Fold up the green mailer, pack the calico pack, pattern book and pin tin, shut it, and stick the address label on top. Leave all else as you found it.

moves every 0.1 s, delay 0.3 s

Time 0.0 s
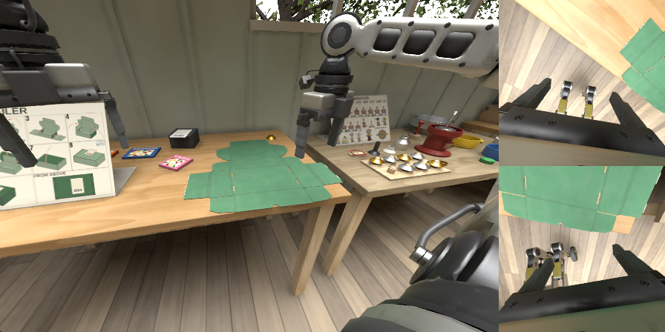C531 R539545338500600500584500555110e596502296 L428533309500600500584500555110e411492240 E467531

hold
R500498500 L500498500
R500494500e500494500 L500494500e500494500
R500488500e500487500 L500488500e500487500
R500482500e500482500 L500482500e500482500
R500477500e499479500 L500477500e501480500
R500476500e499478500 L500475500e501479500
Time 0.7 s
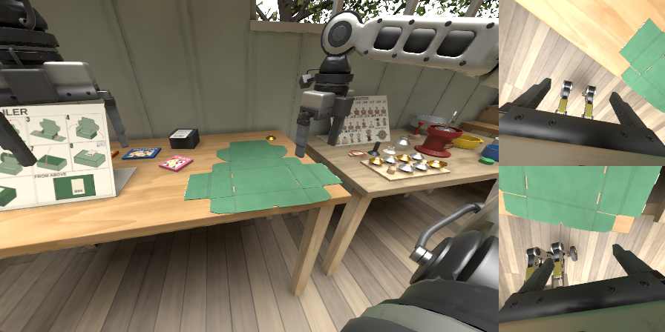C531 R539544338500600500584500555110e596503295 L428533309500600500584500555110e411492240 E467531

R500477500e499478500 L500477500e501479500
R500479500e500479500 L500479500e500479500
R500480500e500479500 L500480500e500479500
R500480500e500479500 L500480500e500479500
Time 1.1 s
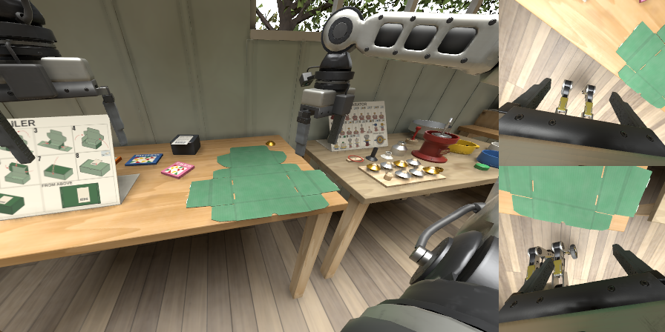C531 R539543338500600500584500555110e596502295 L428531309500600500584500555110e412492241 E467531

R500479500e500479500 L500480500e500479500
R500479500e500479500 L500479500e500479500
R500479500e500480500 L500479500e500480500
R500480500e500480500 L500480500e500480500
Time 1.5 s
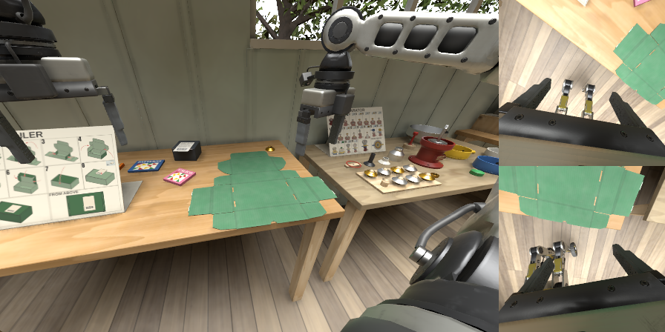C531 R539543338500600500584500555110e596502295 L428531309500600500584500555110e412492241 E467531

R500481500e500480500 L500481500e500480500
R500481500e500480500 L500481500e500480500
R500481500e500481500 L500481500e500480500
R500480500e500481500 L500480500e500480500
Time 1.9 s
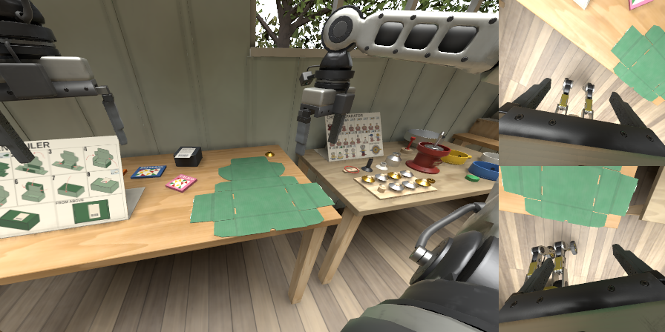C531 R539543338500600500584500555110e596502295 L428531309500600500584500555110e412492241 E467531

R500481500e500481500 L500481500e499481500
R500485500e501482501 L500484500e498482500
R500491500e502487501 L500490500e498485500
R500496500
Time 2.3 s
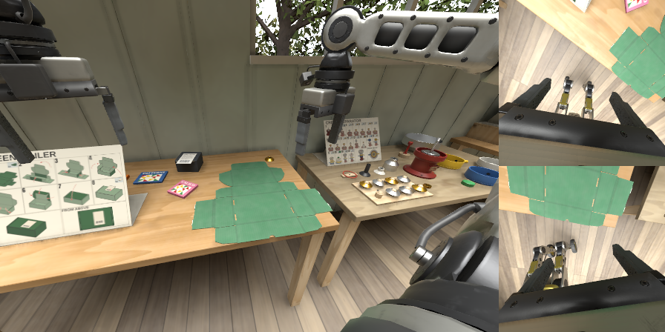C531 R539543338500600500584500555110e596502295 L428531309500600500584500555110e412492240 E467531

hold
hold
hold
hold
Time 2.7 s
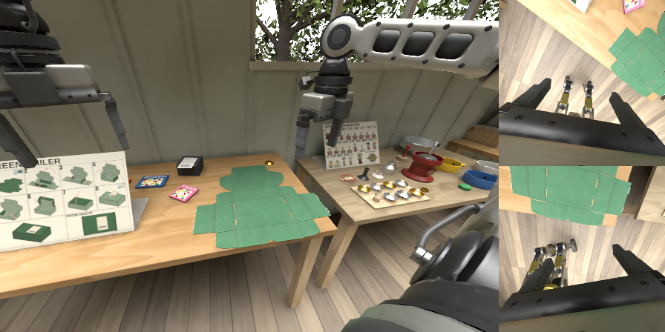C531 R539545338500600500584500555110e596502296 L428533309500600500584500555110e411491240 E467531

hold
L501500501500499499500
L504502502501498497500
L508504504502497495500
L512506506503495492500
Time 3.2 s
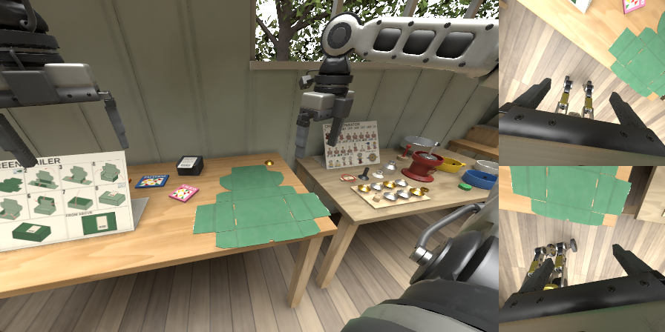C531 R539545338500600500584500555110e596502296 L428533309500600500584500555110e411492240 E467531

L516507507503492489500e495503499
L521507509504490486500e494503498
L525506510504488484500e492506498
L528505511503485481500e490509498
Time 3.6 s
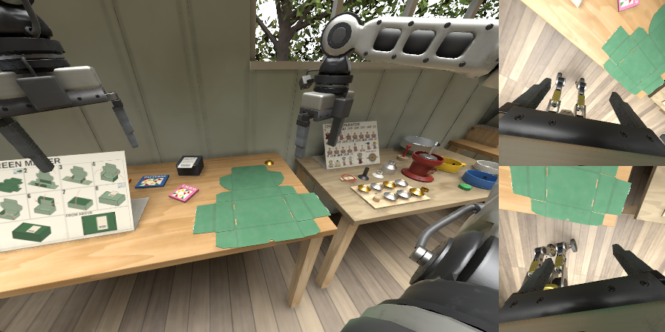C531 R539545338500600500584500555110e596502296 L432535311510599504579490560110e410493241 E467531

L530503512502482477500e489509498
L533499513500480473500e488510497
L533495513498478471500e488512497
L532490514495475468500e487513496
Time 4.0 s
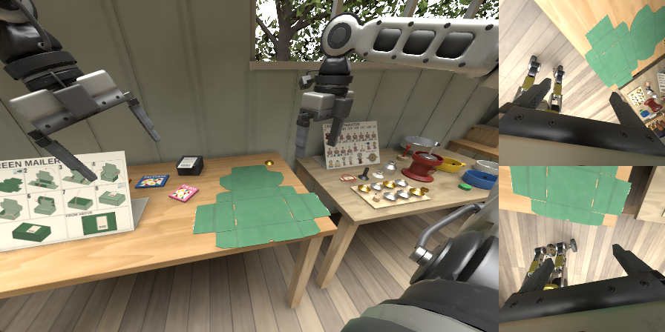C531 R539545338500600500584500555110e596502296 L443538316534593513560468574110e407495240 E467531

L529485515492472465500e485514495
L524481517488471462500e485515495
L517478519484470459500e485516494
L508477521480468457500e485516493
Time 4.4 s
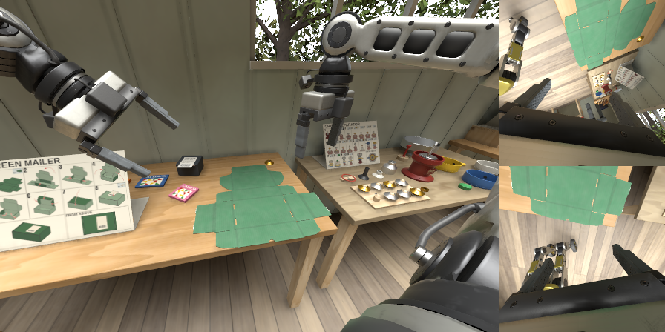C531 R539545338500600500584500555110e596502296 L458535322565572527512456589110e402500239 E467531

L498478521477468455500e485517492
L488482522474468453500
L478489523471469451500
L470498522469469450500
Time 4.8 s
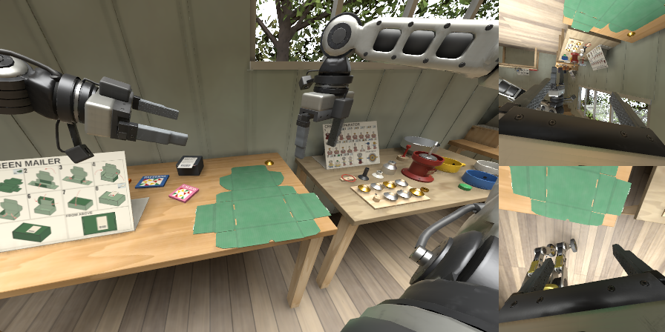C531 R539545338500600500584500555110e596502296 L464525330580535548451493587110e395507237 E467531

L462508519467469450500
L457520514465469450500
L455532508465469450500
L455544501465468451500
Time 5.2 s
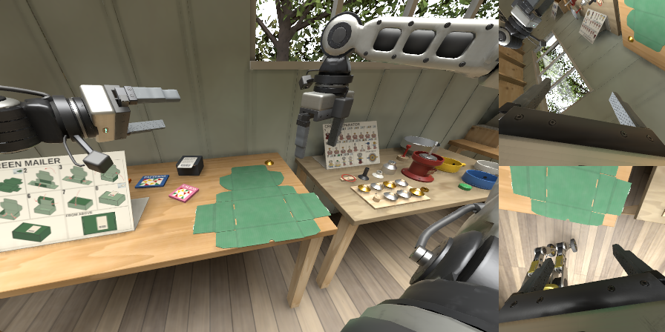C531 R539545338500600500584500555110e596502296 L453522340565507576442569543110e389515233 E467531

L457554493465468453500e490517487
L460559483466467455500e492515488
L463558474467465457500e491513484
L467555466469465459500
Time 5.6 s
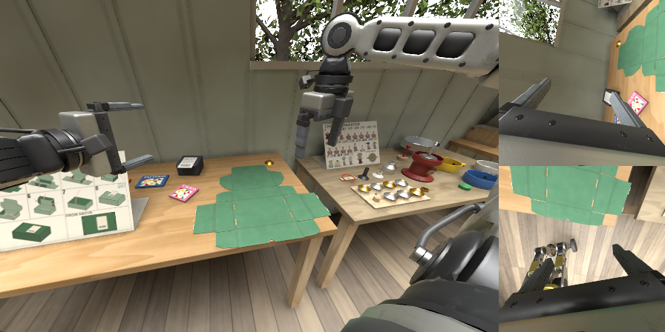C531 R539545338500600500584500555110e596502296 L434538342531518594506598480110e384523227 E467531

L472552459470465463500
L479549453471465467500
L485545449472466472500
L490541446473468476500
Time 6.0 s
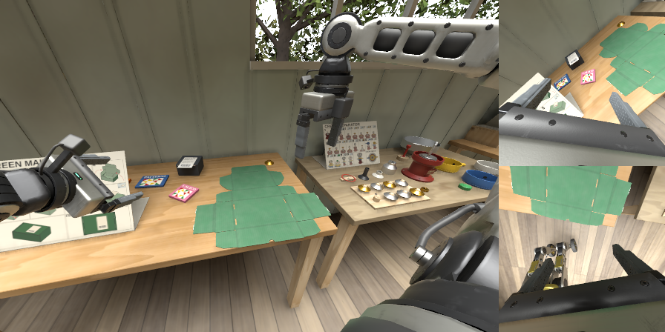C531 R539545338500600500584500555110e596502296 L418563329505552586575554463110e380529221 E467531

L495535444474470480500e496510487
L498529445475473484500e497511487
L500523447477475487500
L501517450479477490500
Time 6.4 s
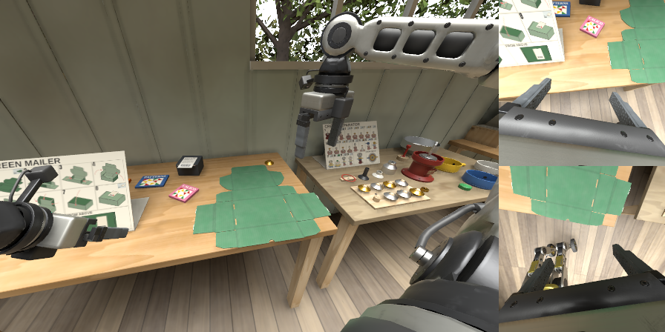C531 R539545338500600500584500555110e596502296 L412582306496582557600507496110e378533214 E467531

L502512455481481493500
L502509460483484495500e499504493
L502506466485486497500e499505495
L502504472488489498500e499506494
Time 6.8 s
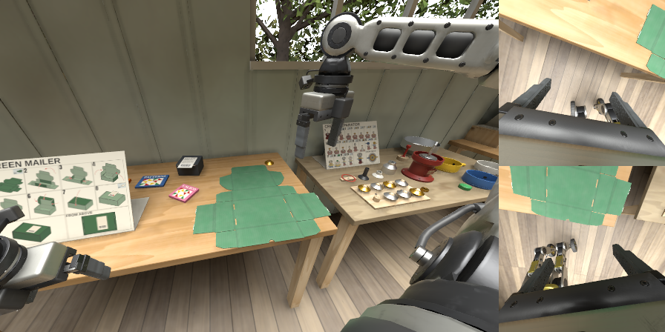C531 R539545338500600500584500555110e596502296 L413592283498597525594494533110e377537208 E467531

L501502479491492499500
L501501486494495499500
L501501492496498499500
hold
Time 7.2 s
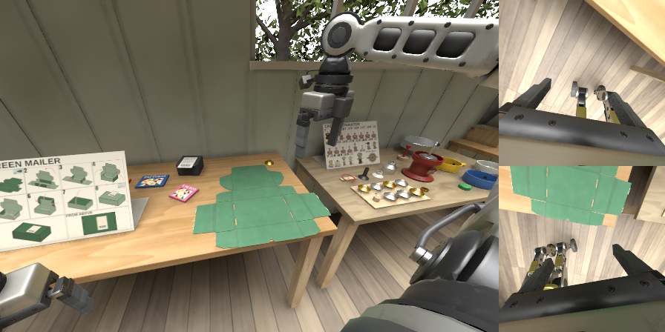C531 R539545338500600500584500555110e596502296 L414594269500600505586498551110e376539205 E467531

hold
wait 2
R502501500500501500500
R504504501500502501500
R506507501499504502500
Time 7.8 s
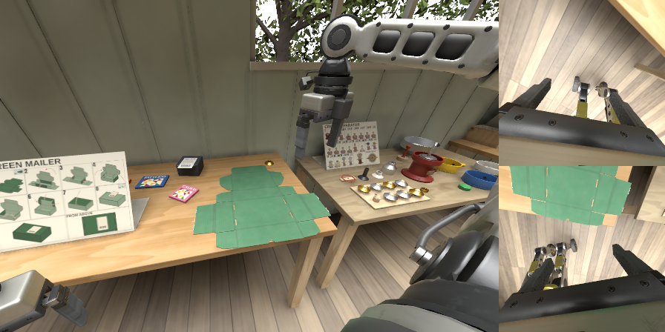C531 R539545338500600500584500555110e596502296 L414595266500600500584500554110e376539204 E467531

R508510501499506502500e507510497
R509513501498507503500e508512496
R508516501498507503500e509516498
R508519501497508504500e510520499
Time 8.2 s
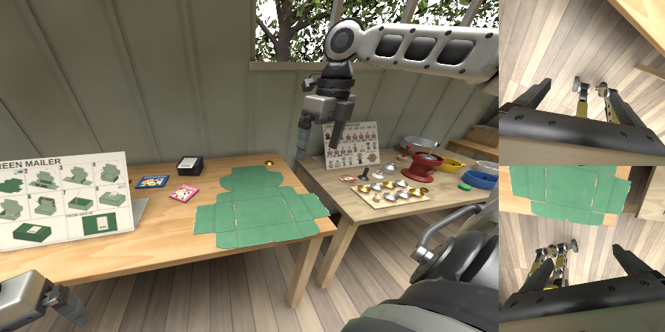C531 R541547338498600500586502552110e598505296 L414595266500600500584500554110e376539205 E467531

R506523500497508504500e510523500
R503526499496508505500
R498528498495507505500e507528503
R493530497495506505500e504529505
